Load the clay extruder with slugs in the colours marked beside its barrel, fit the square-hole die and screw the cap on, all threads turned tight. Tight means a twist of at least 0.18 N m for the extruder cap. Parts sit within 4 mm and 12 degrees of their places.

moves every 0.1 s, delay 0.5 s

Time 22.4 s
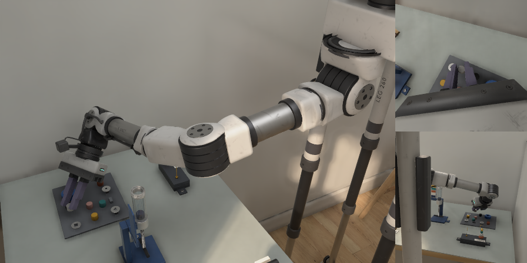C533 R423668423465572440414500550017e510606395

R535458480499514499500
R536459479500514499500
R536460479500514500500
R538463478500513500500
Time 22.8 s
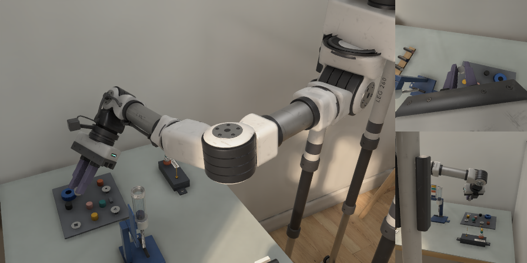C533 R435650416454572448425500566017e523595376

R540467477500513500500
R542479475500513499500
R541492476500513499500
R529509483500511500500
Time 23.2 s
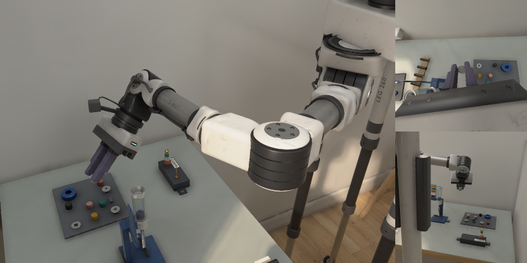C533 R447635409446572456437500578017e538587365

R515519492500508500500e531513494
R504518497
R501511499
hold
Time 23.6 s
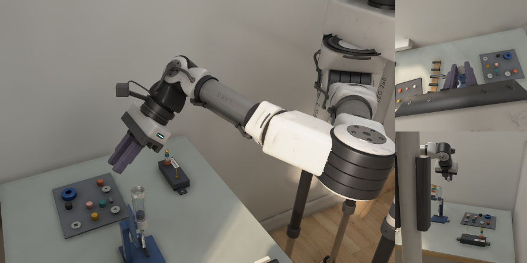C533 R465621398438572469455500589017e570583353

R500502500
hold
hold
hold
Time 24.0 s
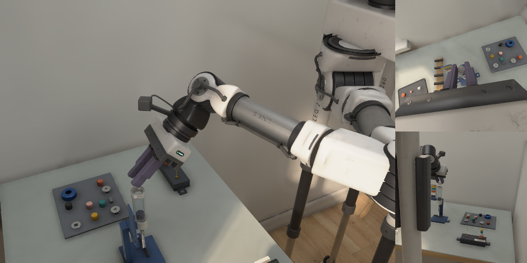C533 R471627395436572475463500593017e578587351

R500503500
R500506500
R499507501
R499506500500500500513
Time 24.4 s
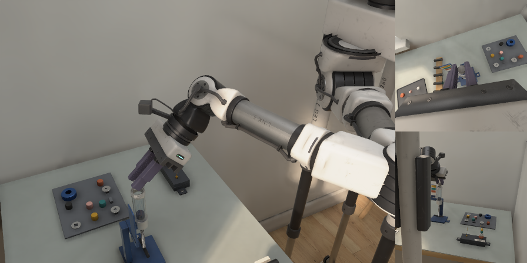C533 R471628395436572475463500593017e578587351

R500504500
hold
hold
hold
hold
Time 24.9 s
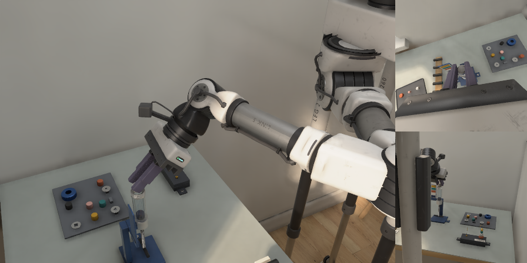C533 R471630395436572475463500593017e577589351

hold
hold
R499490502500502500500
R496482507500504500500
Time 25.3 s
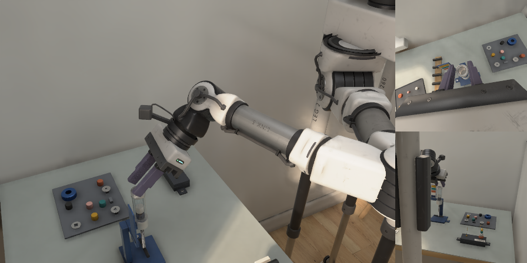C533 R471631395436572475463500593030e578589351

R488483520500505500500
R479493534500507500500
R473506543500508499500
R472515544500508499500
R473522544500508500500e454506514
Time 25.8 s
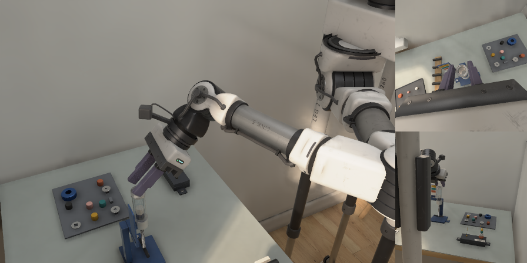C533 R470628396435572476465500594030e577587351

R474526542500508500500
R475529541500508500500
R475531540500508500500
R476532539500508500500
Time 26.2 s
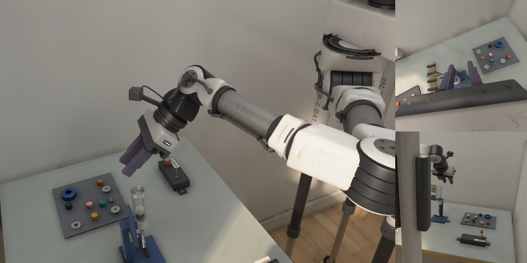C533 R462627409434573482474500597030e561587354

R476532538501508499500
R477532538501508499500
R477533538500508500500
R477533538500508500500e470517526
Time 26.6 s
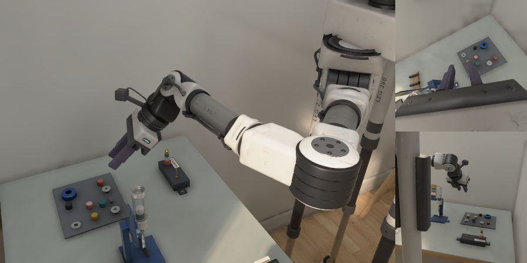C533 R452638426433573489484501599030e544592361

R478533536500508500500
R483533529500507500500
R488533520500506500500
R494531510501505499500
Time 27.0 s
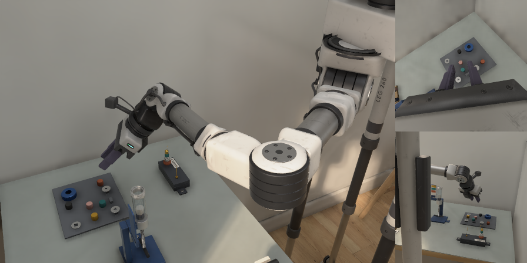C533 R442651442433574497495500600030e531601370

R497526504501504500500
R499518501
R500510500500501500500
R500504500
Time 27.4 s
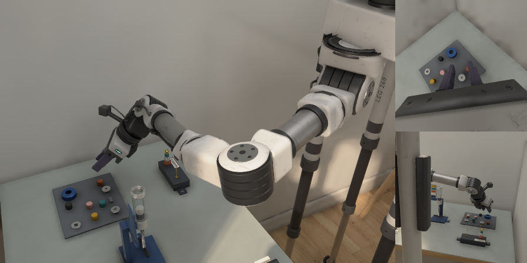C533 R435663454433574503505501600030e524606377

R500502499
hold
hold
R500500500
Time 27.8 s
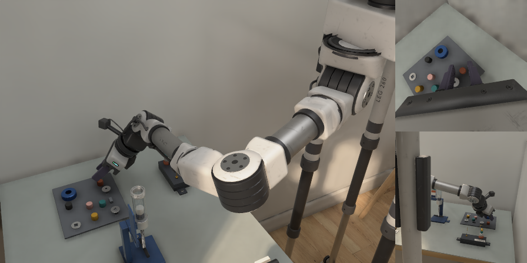C533 R433674457433574507510500599030e523613379

hold
hold
hold
hold
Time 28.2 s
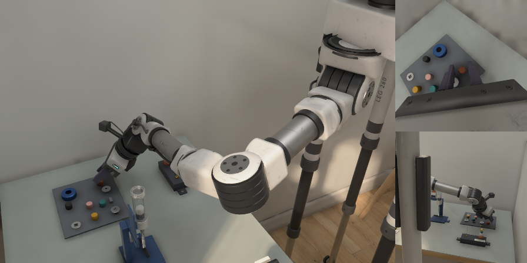C533 R433675457434574507511500599030e523613379

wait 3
R500501500
R500503500
R499505500
R499506500
R499507500e499500501
R499507500500500500495
R499505500
R500503500
R501501500500500500495
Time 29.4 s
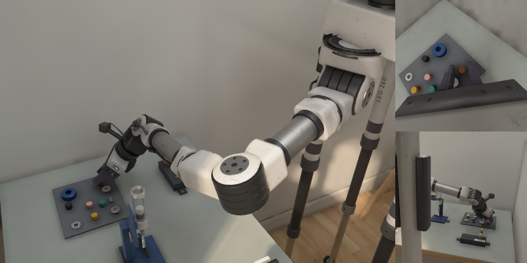C533 R433677457434574507511500599030e523614380

hold
R500500500500500500495
hold
R500500500500500500495
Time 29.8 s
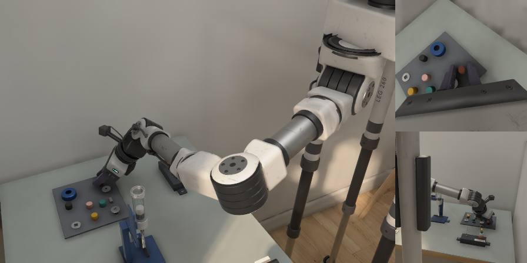C533 R433679457434574507511500599025e523614380

hold
hold
R500489500500498500500
R501477498500497500500
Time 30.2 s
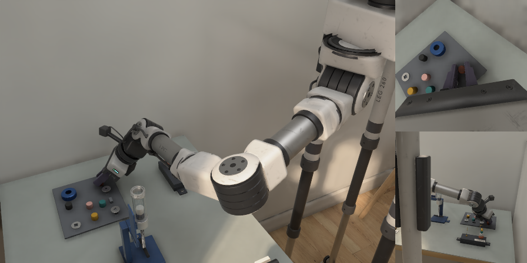C533 R433679457434574507511500599018e523614380

R505463492500495500500
R509456484500493500500
R516455475500493500500e515473480
R520458468500493500500e521473477
R523461463500492500500e527475474
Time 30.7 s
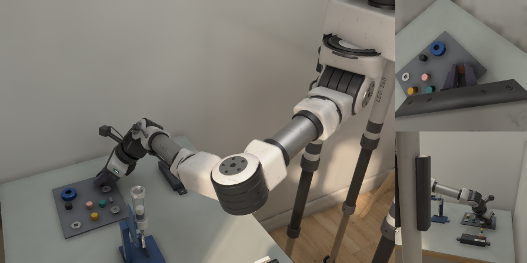C533 R433676457433574506509500600017e522612380

R523462463500492500500e527477478
R523464463500492500500e529478478
R523463462500492500500
R524464462499492499500
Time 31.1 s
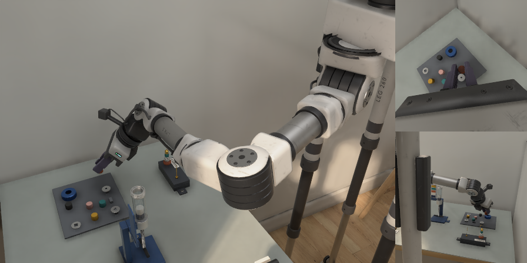C533 R437660449433574500500500600017e528603372

R524463462499492499500
R524464461500492500500
R525466460500492500500
R526471458500492500500
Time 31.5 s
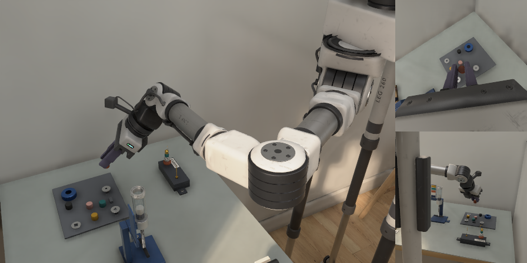C533 R447644434433574493489500599017e540594363

R527476457500492500500
R528487456500493500500e547493490
R526498458500493500500
R518511470500494500500
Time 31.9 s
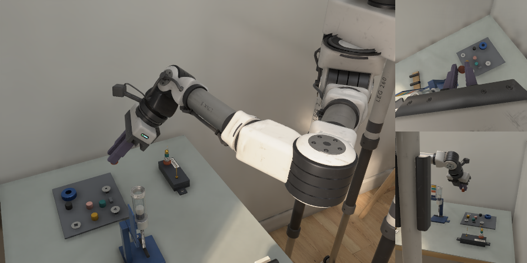C533 R455631421434574486480500598017e551588358

R509520485500496499500
R502518495
R500510499500499500500
R500503500
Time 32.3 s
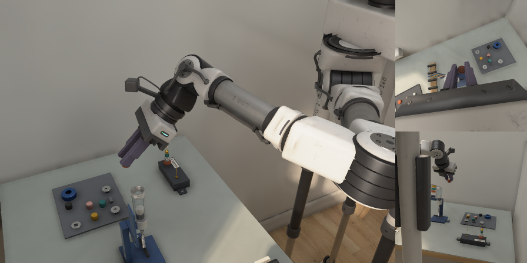C533 R467621401436574479468500595017e574584352

R500502500
hold
hold
hold
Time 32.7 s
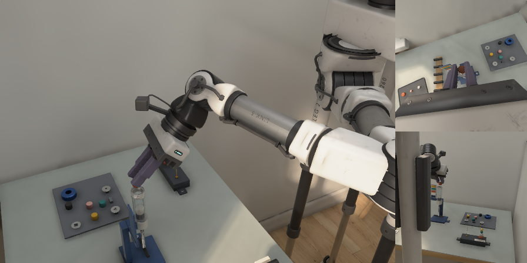C533 R471627395438575476464500593017e577587351

R500503500
R500506500
R500507501
R500505501499500500513
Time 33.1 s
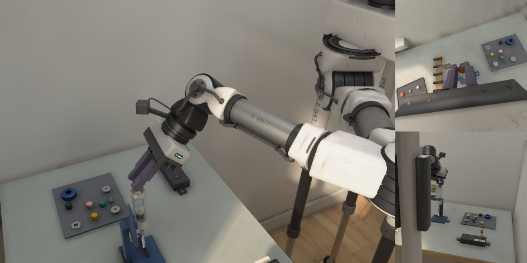C533 R471628395438574476463500593017e577587351

R500503500
R500502500
hold
hold
hold
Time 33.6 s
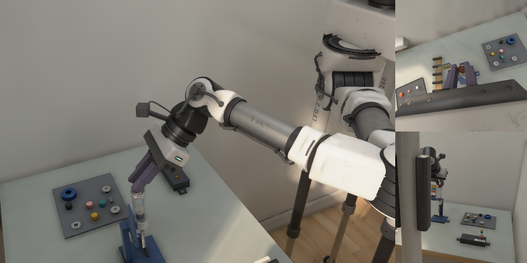C533 R471630395438574476463500593017e577589351

hold
hold
hold
hold
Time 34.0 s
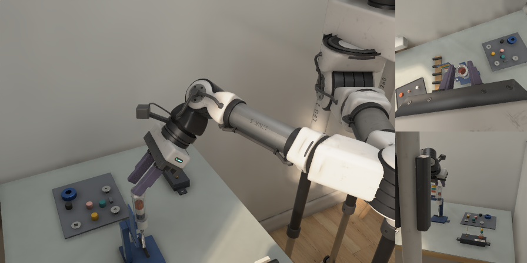C533 R471631395438574475463500593030e577589351

hold
R498490503500501500500
R495481508500503499500
R484486520500505499500
R474501532501506500500
R468519538501507500500
R469531537500507500500
R471538535500507500500
R473540535500507500500
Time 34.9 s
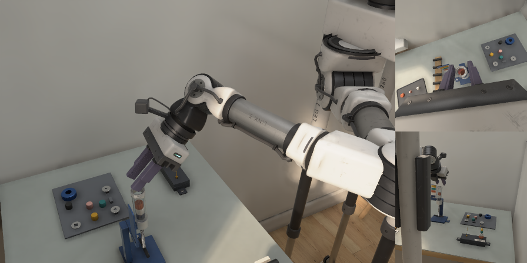C533 R469626397437574477466501594030e573586352

R474541533500507500500
R474542532500508500500e468521516
R474543531501507500500
R475542530501507500500
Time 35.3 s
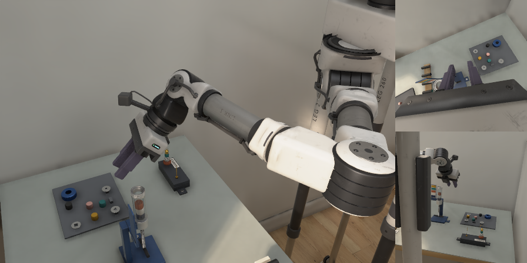C533 R457634412436575483475500597030e555591356

R481541525500507500500
R487539517500506500500
R493534509500505500500
R496529504e498513504
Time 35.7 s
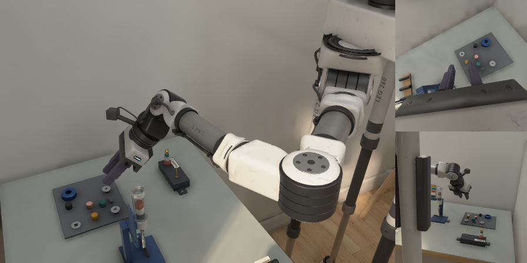C533 R447651425435575489485501599030e542600363

R499519501500502500500
R500511500
R500504499
hold
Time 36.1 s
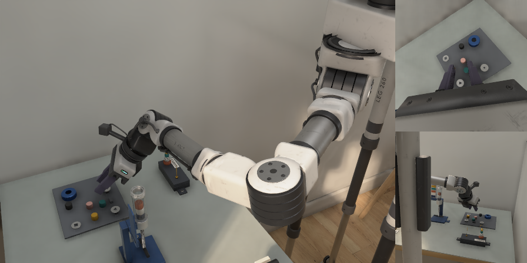C533 R440668434434575495493500600030e535610368

R500501500
hold
hold
hold
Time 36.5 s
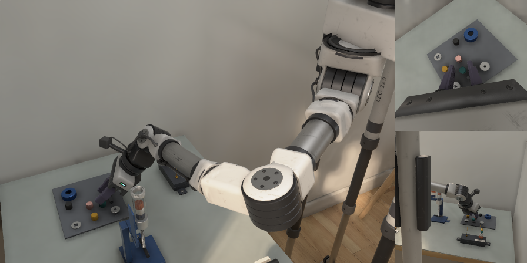C533 R439675435434575497496500600030e535612368

R500501500
R500503500
R500505500
R499506500
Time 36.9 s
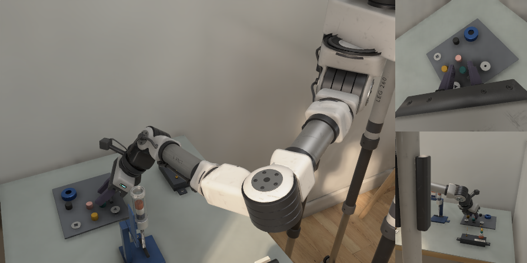C533 R439675435434575497496500600030e535612368

R499507501
R499506501500500500495
R500505500
R500503500
R500502500500500500495
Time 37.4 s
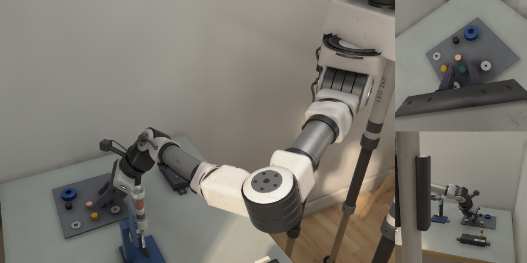C533 R439677435434575497496500600030e535613369

R500500500
R500500500500500500495
hold
R500500500500500500495
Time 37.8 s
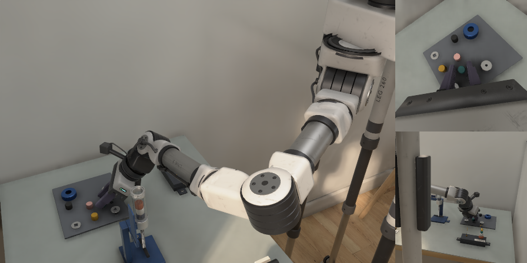C533 R439679435434575497496500600025e535615369

hold
hold
R500489499500499500500
R501477499500497500505
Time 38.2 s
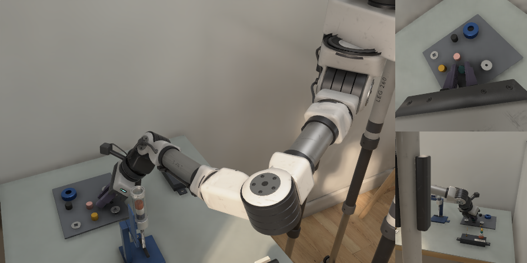C533 R439679435434575497496500600018e535615369

R504463495500496500500
R508457490500495500500e505474491
R514454482500494500500
R519455478500494500500
R521456474500494500500
